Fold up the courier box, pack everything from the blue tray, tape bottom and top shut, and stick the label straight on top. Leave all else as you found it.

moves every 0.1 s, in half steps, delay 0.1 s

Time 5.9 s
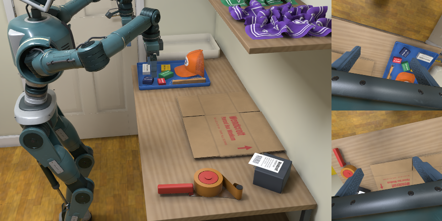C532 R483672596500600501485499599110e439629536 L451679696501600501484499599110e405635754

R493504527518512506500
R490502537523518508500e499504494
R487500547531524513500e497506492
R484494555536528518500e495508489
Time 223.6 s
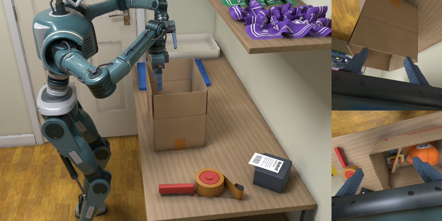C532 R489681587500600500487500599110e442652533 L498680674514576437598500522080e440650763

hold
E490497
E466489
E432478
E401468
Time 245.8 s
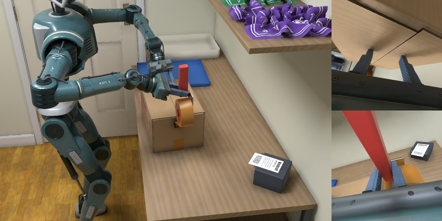C532 R516678566590537521518513402023e400653519 L499713637529573438591498541058e455660739

R510462466509498502500
R506462487502500500500
R496466531491500498500
R492486554485500497500
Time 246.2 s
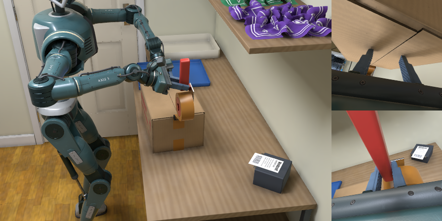C532 R516670566590537522519513403022e400652519 L499713637529573438591498541058e455660739

R492506556483500497500
R487514574477500496500
R485512594469500496500
R487514592469500498500
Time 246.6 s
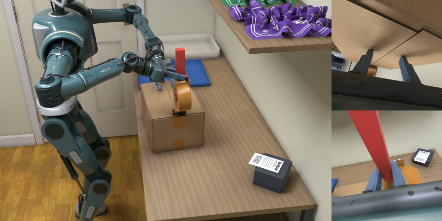C532 R513668581592535516518497402022e408653520 L499713637529573438591498541058e456660739

R490516577476500500500
R492516565480498502500e573498519 Le503510493
R493516560484498501500 L498526502501498504500
R497516539490500502500 L496502509487486496500
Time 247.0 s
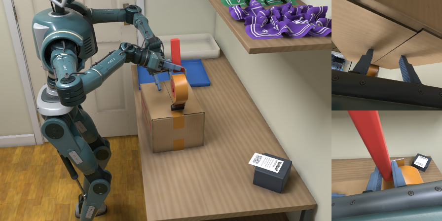C532 R511667594593535511518481403022e420654522 L499713637529573438591498541058e456660739

R499516516 L488480514475472488500
L473476519473466485500e457586553
L465484519474464482500e446620539
L459500522476462480500
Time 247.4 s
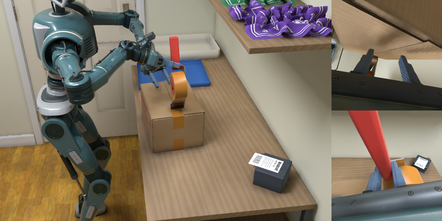C532 R510667598593535510518478404022e426653525 L494710639546559433583498556056e450669747

L453504523475458476500
L450506526475456476500
L454512525478460480500
L463520519483472485500
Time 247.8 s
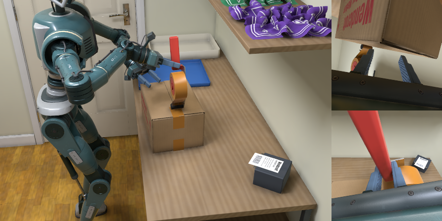C532 R510667598593535510518478404022e426653525 L483711644572538442563499577056e435696750

L476532511492486491500
L487536507
L495536505
L501536504e498500502
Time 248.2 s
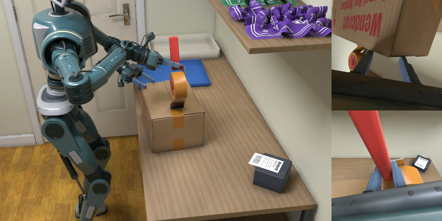C532 R510667598593534510518478404022e426653525 L478713646580527446556499583056e423708749

R504516499 Le502498502
hold
R502516512499500504500
R496516542494500503500
